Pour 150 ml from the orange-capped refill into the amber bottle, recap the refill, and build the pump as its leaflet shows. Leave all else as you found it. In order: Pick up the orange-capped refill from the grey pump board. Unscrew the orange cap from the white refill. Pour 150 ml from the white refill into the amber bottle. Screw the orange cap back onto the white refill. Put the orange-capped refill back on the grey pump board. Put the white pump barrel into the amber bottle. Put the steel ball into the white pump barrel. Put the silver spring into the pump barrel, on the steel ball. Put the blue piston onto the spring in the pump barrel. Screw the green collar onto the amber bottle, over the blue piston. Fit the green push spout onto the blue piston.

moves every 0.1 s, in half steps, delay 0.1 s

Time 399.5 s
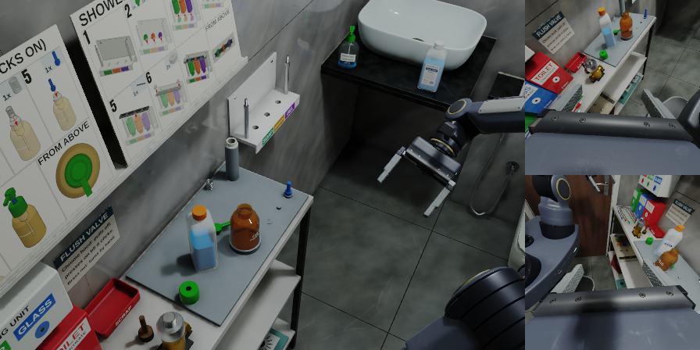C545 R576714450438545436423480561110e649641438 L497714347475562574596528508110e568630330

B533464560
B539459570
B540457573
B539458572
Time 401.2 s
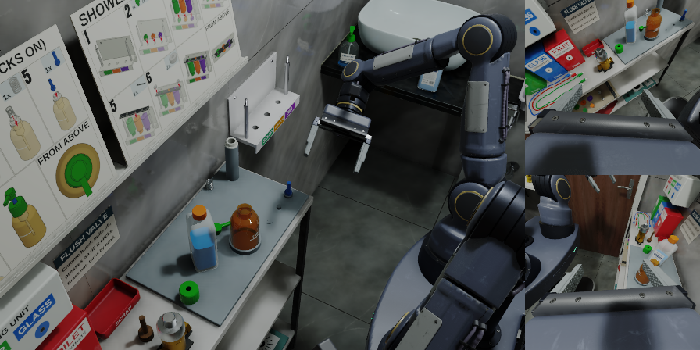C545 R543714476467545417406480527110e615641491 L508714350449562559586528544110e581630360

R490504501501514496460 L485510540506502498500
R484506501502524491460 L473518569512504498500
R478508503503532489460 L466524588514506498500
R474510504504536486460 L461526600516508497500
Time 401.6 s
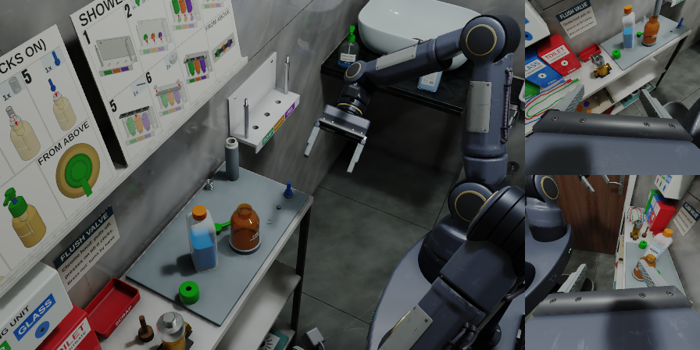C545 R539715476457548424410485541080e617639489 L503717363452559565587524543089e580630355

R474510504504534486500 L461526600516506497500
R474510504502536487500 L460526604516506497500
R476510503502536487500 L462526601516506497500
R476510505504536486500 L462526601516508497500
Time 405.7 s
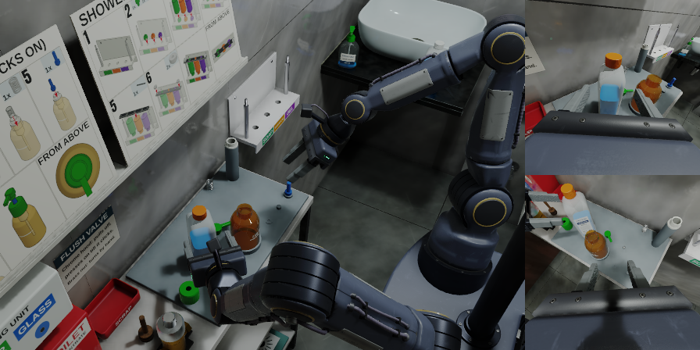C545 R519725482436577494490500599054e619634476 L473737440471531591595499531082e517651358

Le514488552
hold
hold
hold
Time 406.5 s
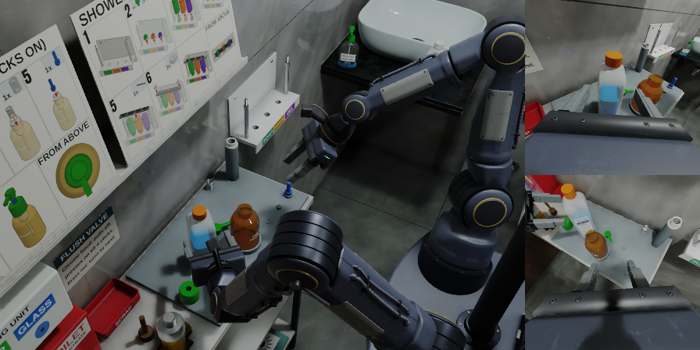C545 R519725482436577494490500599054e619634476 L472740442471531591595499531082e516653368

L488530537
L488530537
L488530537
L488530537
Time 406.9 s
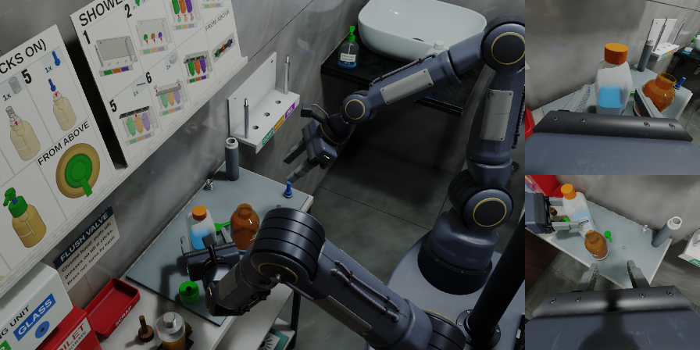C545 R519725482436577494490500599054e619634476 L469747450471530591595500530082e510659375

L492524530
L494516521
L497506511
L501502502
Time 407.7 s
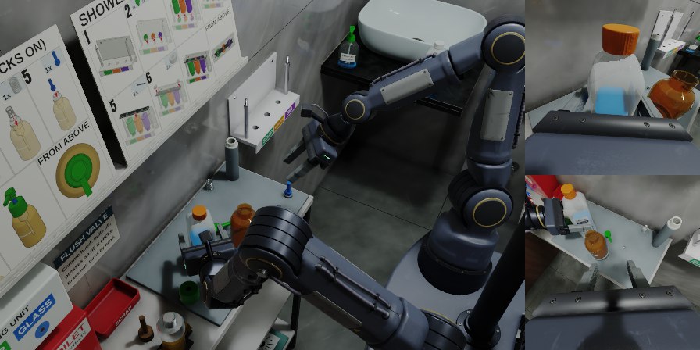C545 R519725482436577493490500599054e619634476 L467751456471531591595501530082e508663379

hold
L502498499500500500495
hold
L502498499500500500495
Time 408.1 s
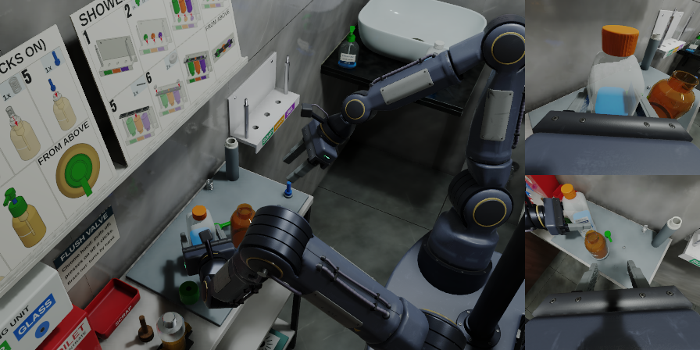C545 R519725482436577493490500599054e619634476 L467751456471531591595500530067e508663379

hold
L502500499500500500495
hold
L502498499501500502495
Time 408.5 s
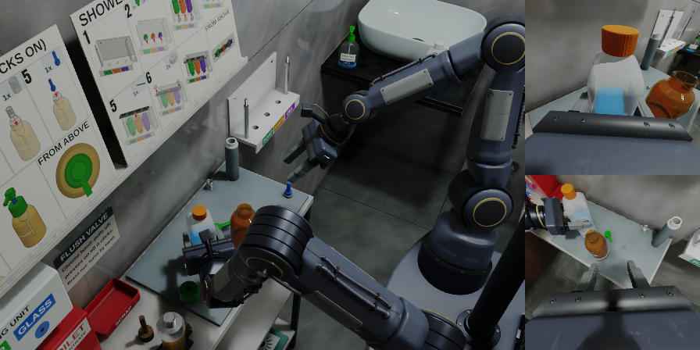C545 R519725482436577493490500599054e619634476 L467752456471531591595500530062e508663379

hold
L501498498500500500495
Le500500506
hold
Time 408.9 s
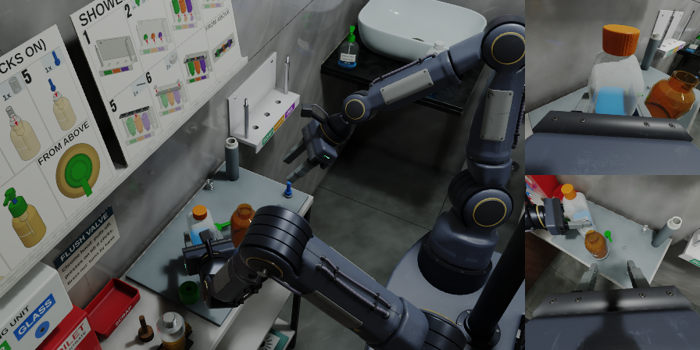C545 R519725482436577493490500599054e619634476 L467751456471531591595500530056e508663379

hold
L502498499500500500495
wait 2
R499496496500500500497 L502480499
R493492492 L502458499
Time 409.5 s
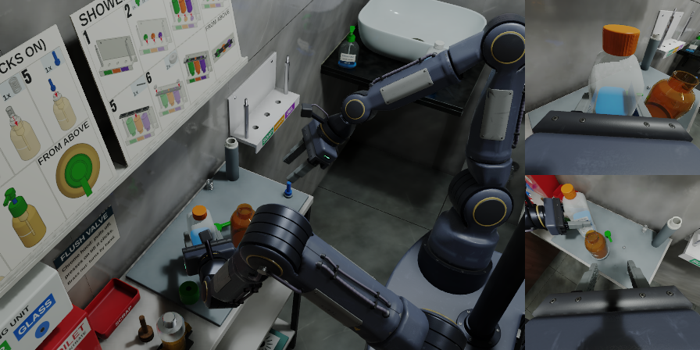C545 R519725482436577493490500599054e619634476 L467751456471531591595500530056e509662379

R487484485 L502434499
R482480482 L504424499501502502500
R476474476 L508428506500502506500
R470470471 L512444511500504513500
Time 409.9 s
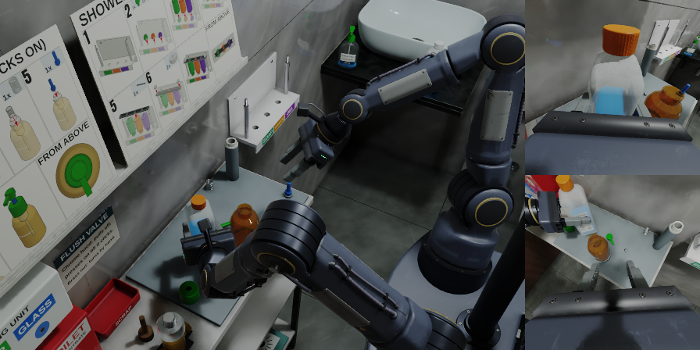C545 R514721478436577493490500599051e617633474 L467737457471531591596502529056e515653374

R468468470 L515464514496506522500
R468468470 L512480511495508531500
R468468470 L514490512493510533500
R467468468 L514494512494510535500
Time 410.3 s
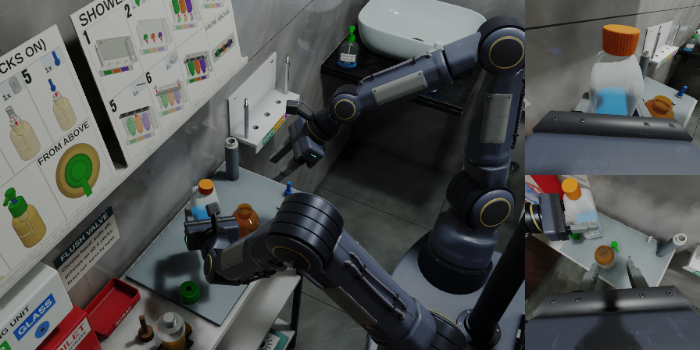C545 R507715472436577494490500599051e614632470 L469733459471529591595521524056e518651375

R467468468500502500500 L517492516492512536500
R470468469 L517494516492510536500
R473472475e482500474 L517494516494510535500
R477476478e484500474 L519496515493510533500
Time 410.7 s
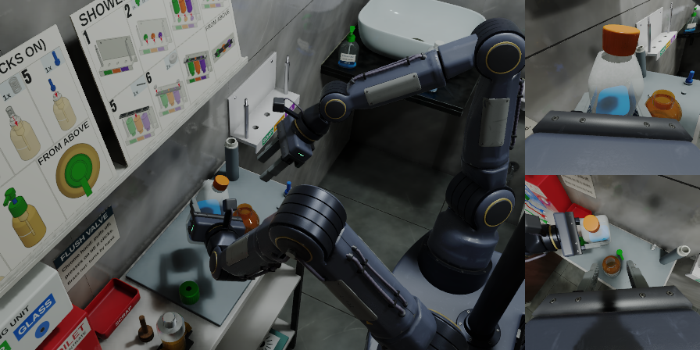C545 R501710467436577494490500600051e610632465 L472732462470527592589542516056e520651379

R482482481e484500476 L517496516493510531500
R485482486e488498481 L517496514494508529500
R493488490e490498488 L512496511496506522500
R496492493e494500494 L508498506498504513500
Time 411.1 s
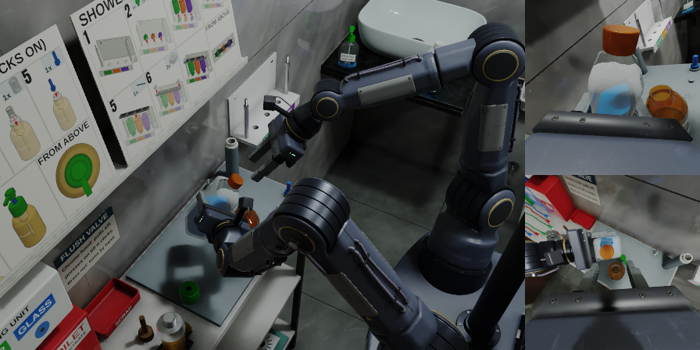C545 R497706464436577494490500600051e607632461 L475732465471524593579561509056e521651383

R499496496 L505496503498502509500
hold
L502496499
hold
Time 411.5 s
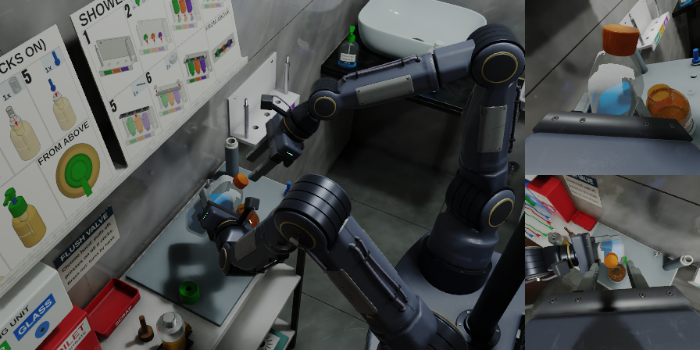C545 R497706463436577494491500600051e607632461 L476732466471524593576565507056e522651383

hold
hold
R495510497499500502494
R486520496
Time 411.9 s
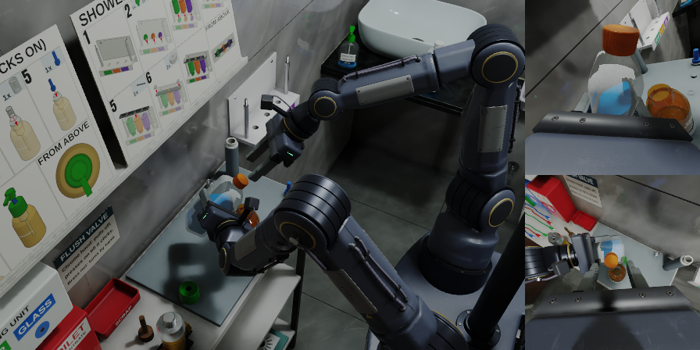C545 R496706463436576494490500600051e607632461 L476732466471524593576565507056e522651383

R480532496
R477534492
R482530495
R486520496
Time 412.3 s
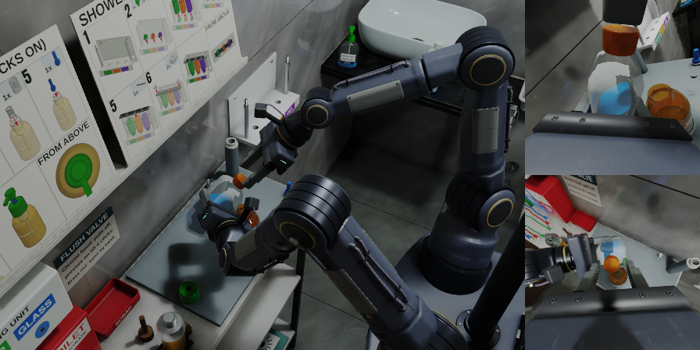C545 R492712462436576494490500600051e600633460 L475732466471524593576565507056e522651383

R495510497501500502500
hold
R503498497500500500497
R502498499500500500494
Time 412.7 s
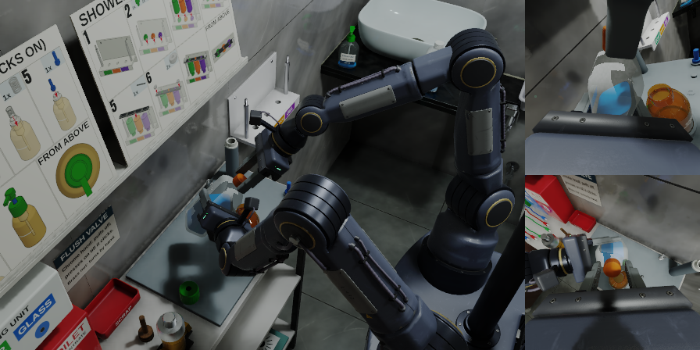C545 R491714462435576494490500600042e598634460 L475732466471524593576565507056e522651383

R502498499500500500494
R502498499498500501494
R504498499500500500494
R502500499500500500494
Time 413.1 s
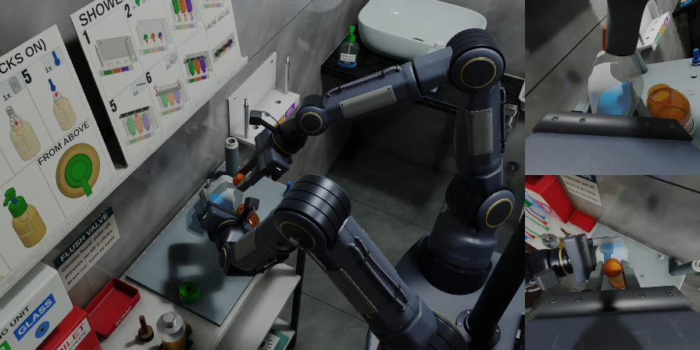C545 R490714462435576493491501600032e598634460 L475732466471524593576565507056e522651383

hold
R502498499504494501494
R502498499526470503500
R504498499550442506500
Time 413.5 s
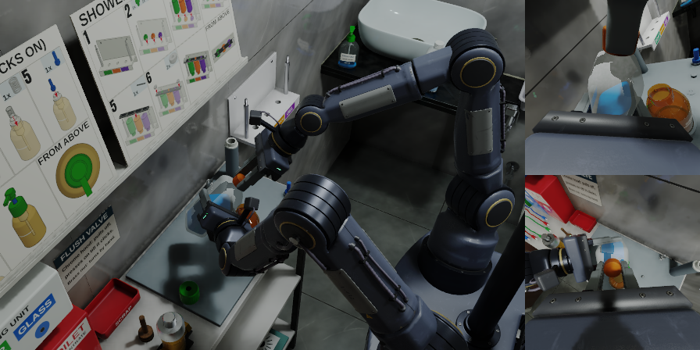C545 R490714462435576493487498599031e598634461 L475732466471524593576565507056e522651383

R504498499565424507500
R502498501567420507500
R502498501567420507500
R502498501565422507500
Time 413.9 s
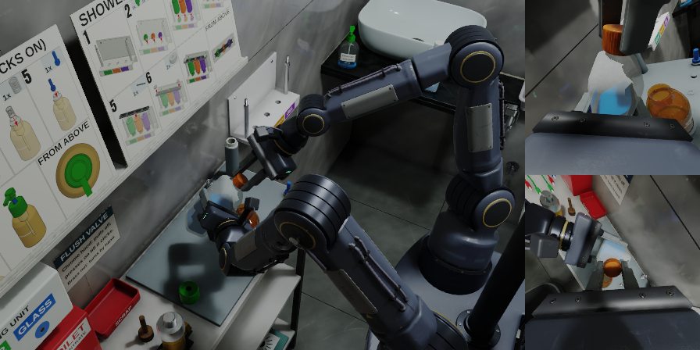C545 R491714462436576493442458570031e599635466 L475732466471524593576565507056e522651383

R502498499567422507500
R502498499567422507500
R502498499565424507500
R502498501567422507500
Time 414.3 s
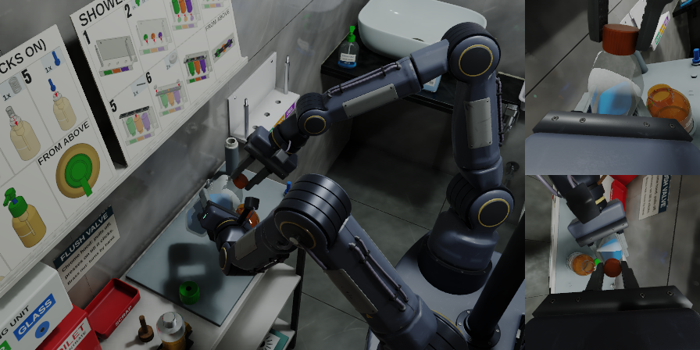C545 R491714462436577493423436505031e599636471 L475732466471524593576565507056e522651383

R502498501567422507500
R502498499563426508510
R502498499542452506507
R502496499518480503500
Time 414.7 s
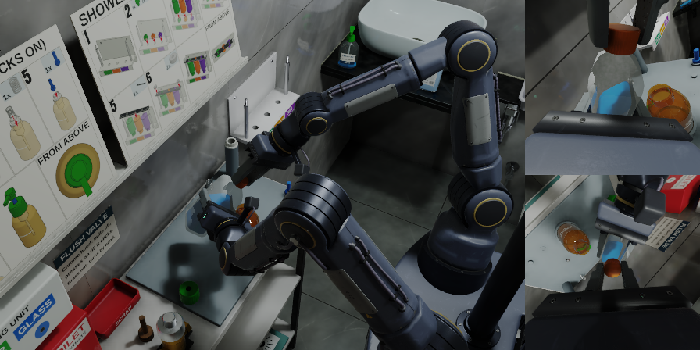C545 R491714462436576493442446438035e599637475 L475732466471524593576565507056e522651383

hold
R502498499494506500500
R502500499472532498500
R502500499450558494500
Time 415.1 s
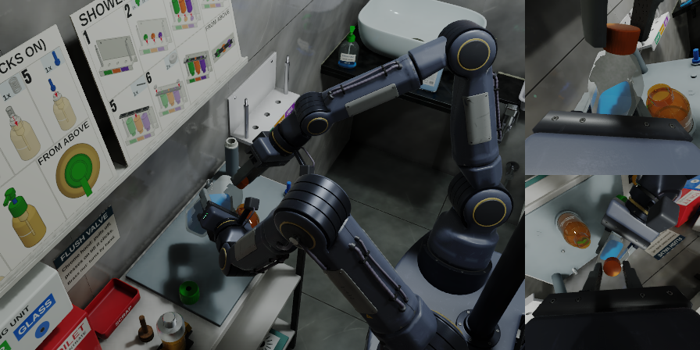C545 R491714462436576493441445441038e600637474 L475732466471524593576565507056e522651383

R503500497438574494500
R501498498433578493500
R501498498433578493500
R502498499433578493500
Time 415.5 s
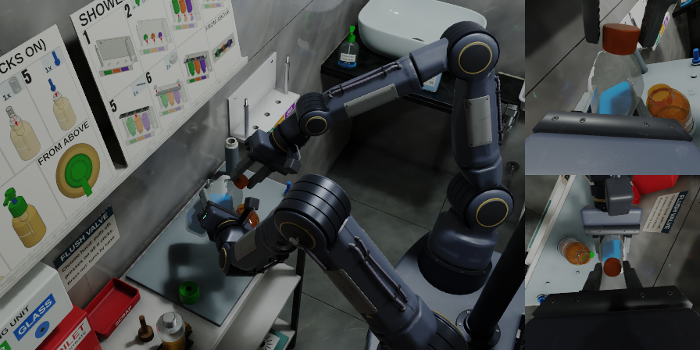C545 R491714462436576493424437513038e599635470 L475732466471524593576565507056e522651383

R502498499433580493500
R502498499436578494500e496496480
R502498499436578494500
R504500499433578493500
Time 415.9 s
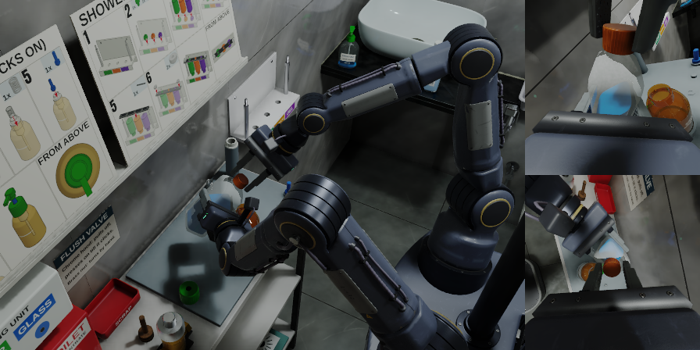C545 R491714462435576493442457569038e599634465 L475732466471524593576565507056e522651383

R504500499433578493500
R502498499439572493500
R502498499461546497500
R502498499485518498500
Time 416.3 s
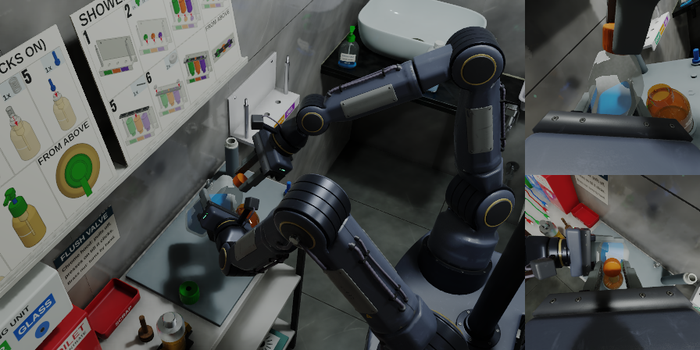C545 R491714462435576493487497599038e599634460 L475732466471524593576565507056e521651383

hold
R502498499500500500494
hold
hold
hold
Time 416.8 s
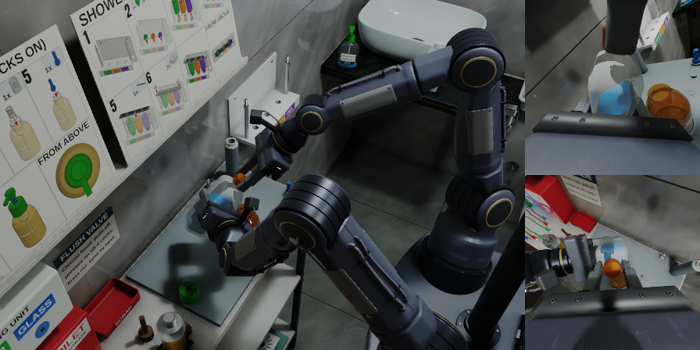C545 R491714462435576493491501600035e599634460 L475732466471524593576565507056e522651383

R504498499500500500494
R502498499500500500494
hold
R502498499500500500494
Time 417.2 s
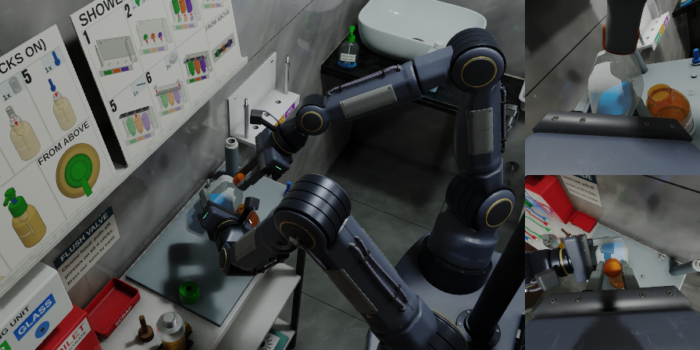C545 R491714462435576493491501600031e598634460 L475732466471524593576565507056e522651383

R504498499506494500500
R504498499530464503500
R504498499556434506500
R502498501571416508500
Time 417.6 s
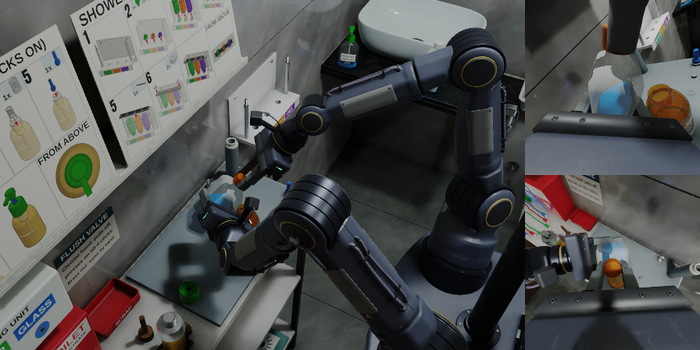C545 R491714462435576493475487596031e599634462 L475732466471524593576565507056e522651383

R502498499573412507500
R502498499573412507500
R504498499576412508500
R504498501576412508500
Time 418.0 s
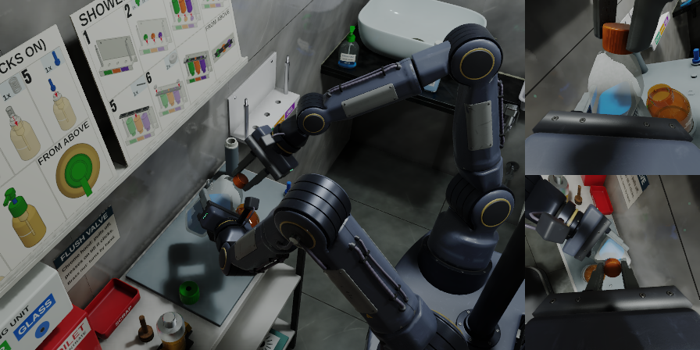C545 R491714462436576493431446548031e599635468 L475732466471524593576565507056e522651383

R502498501576412508500
R502498501573414507500
R502498501576412508500
R502496499574414509500
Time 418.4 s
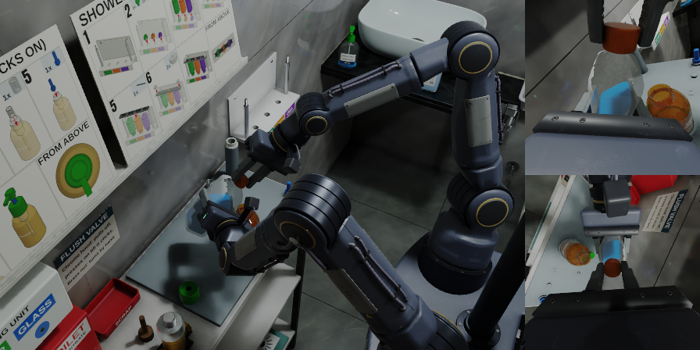C545 R491714462436577493429438468031e600636473 L475732466471524593576565507056e522651383

R502496499574412509500
R502496499574412509500
R502498499574414509500
R502496499574414509500
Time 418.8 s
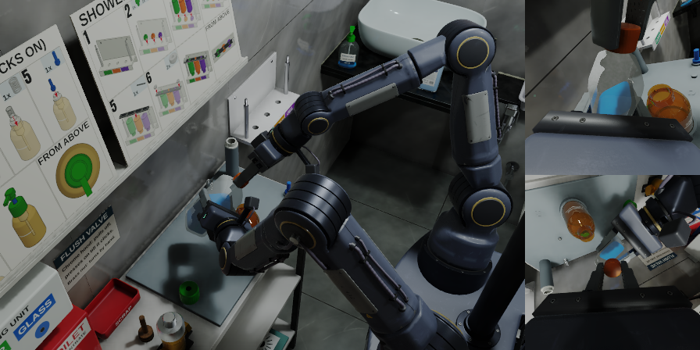C545 R491714462436577493472468409031e600638478 L475732466471524593576565507056e522651383

R502496499576412508500
R500496500574414509500e497514530
R502496499574412509500
R502496499572414510500
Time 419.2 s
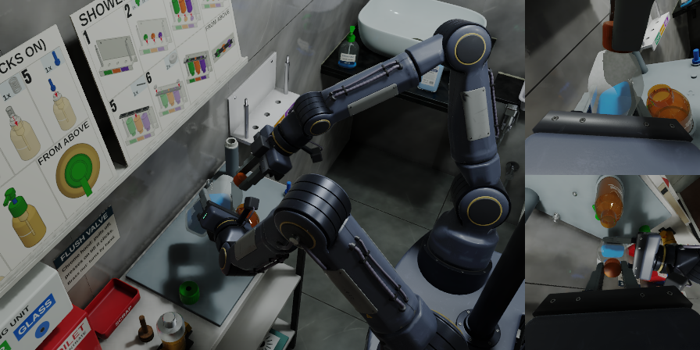C545 R491714462436577494533520408031e599640484 L475732466471524593576565507056e522651383

R502496499574412509500
R501498498574414509500
R500498500574412509500
R502496499574412509500
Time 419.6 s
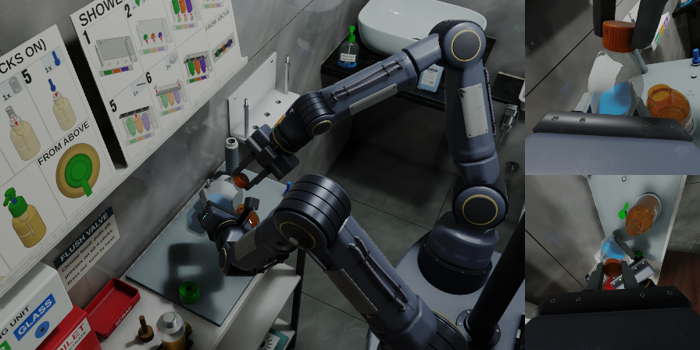C545 R491714462436577494573558464031e599643488 L475732466471524593576565507056e521651383

R502496499574412509500
R501496498574412511500
R501498498574410509500
R502498499574410509500
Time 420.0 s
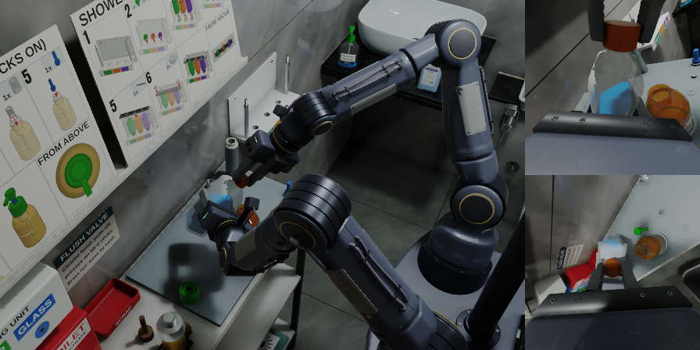C545 R491714462436576495568560542031e599645493 L475732466471524593576565507056e522651383

R502498499574410509500
R503498497574412509500
R503496497569416508500
R504496499544446506500
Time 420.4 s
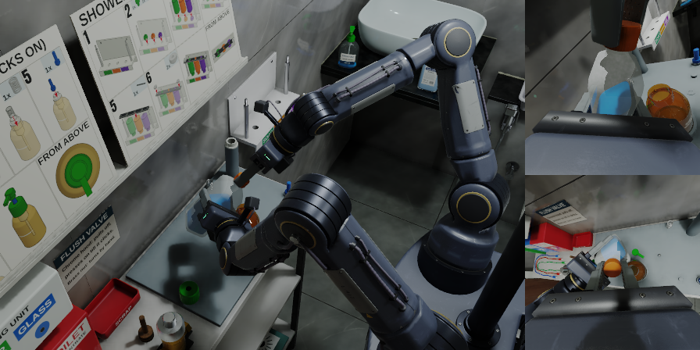C545 R491714462435576494520525595031e598648497 L476732466471524593576565507056e522651383

R504496501518478503500 L502496499
hold
R504498499
hold
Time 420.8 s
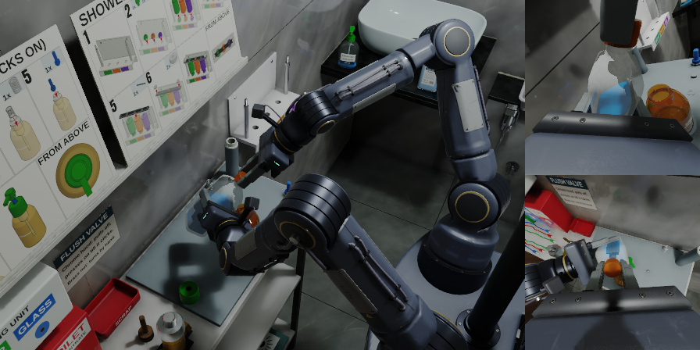C545 R492713462435575493503512599031e599649498 L476732466471524593576565507056e522651383

hold
R515484500
R528474502
R544484514502502501500
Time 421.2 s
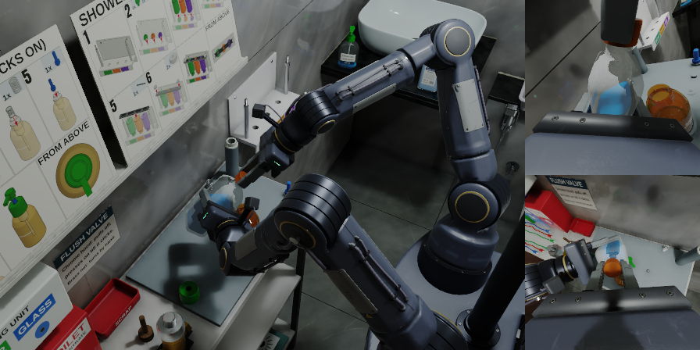C545 R493711462435576493504512599031e602647498 L475732466471524593576565507056e522651383

R550512527504506501500
R556546541505510503500
R558572553507512504500
R560586559507512504500 L498500501500500506500
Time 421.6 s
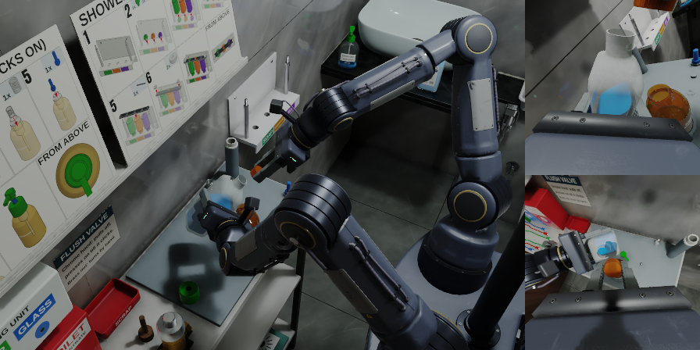C545 R503716469433575499509509599031e612643495 L476732466471524593576565507056e522651383

R557586556507512504500e512494492 L492504502500500513500
R554584555507514502500e499502504 L487510504498500521500
R551584551507512502500e495520531 L485512505497500526500
R547578551507512504500e494540556 L483514507497500530500
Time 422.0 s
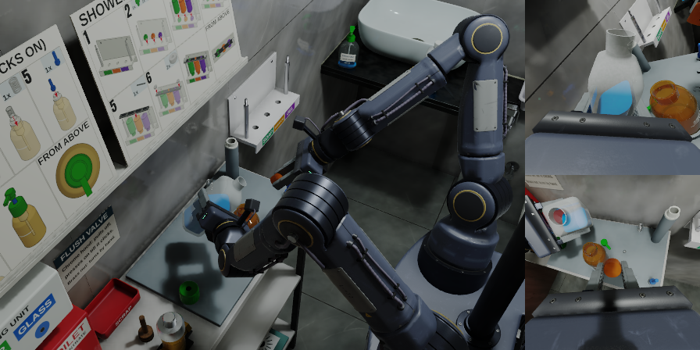C545 R514734480432573508517505598031e613644496 L473733467469522593569572506056e520653387

R549578550507512504500e496554570 L479516506498500534500
R537558539506510505500 L481514506498500534500
R527540527505506503500 L486516502496500535500
R515520514502504501500 L489512499497500532500
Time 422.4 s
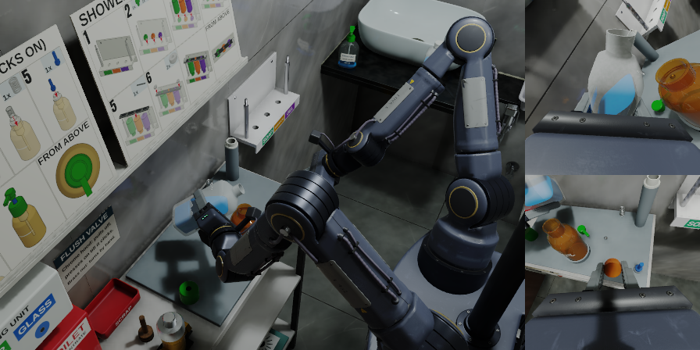C545 R523749490431571517524501597031e613653508 L469738469464515592548588504056e518658393

R507506504 L493510498499500530500e495524531
L495508497499500523500
L499504498499500517500
L499500498
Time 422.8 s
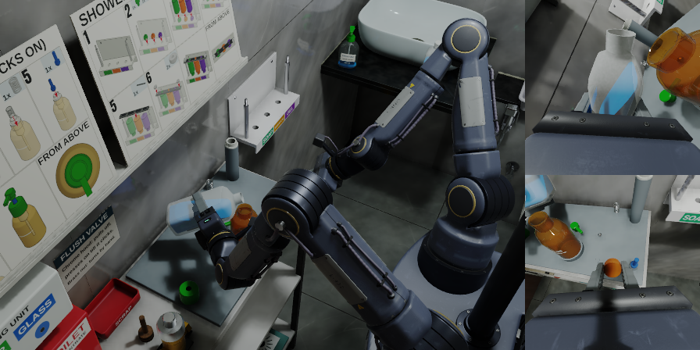C545 R524750491431571517525501597031e613654509 L468740469462510592533594503056e517662398

hold
hold
L499490496498500515500
L496484495496500528500
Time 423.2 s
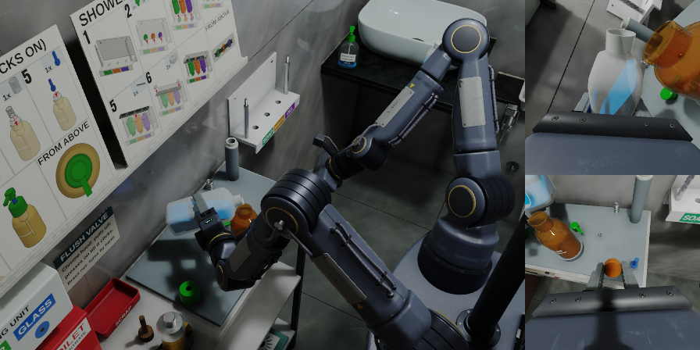C545 R524750491431571517525501597031e613654509 L467740469462509592531595503056e517663398

L499480496497500532500
L501480498497500530500
L504478499497500530500
L504474499497500532500
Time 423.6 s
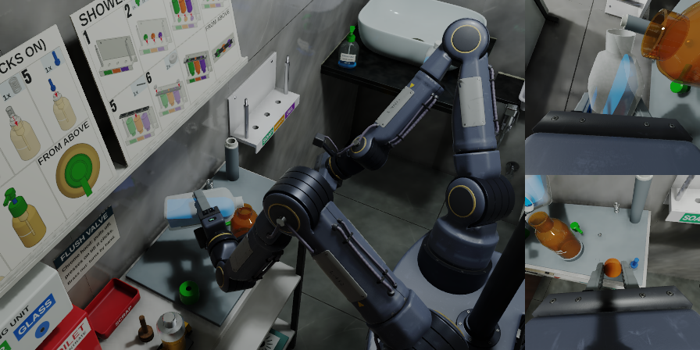C545 R524750491431571518525501597031e613654509 L467736468461503592509600500056e519662400

L504472499499500532500
L506474498498500528500
L506482498499500517500
hold
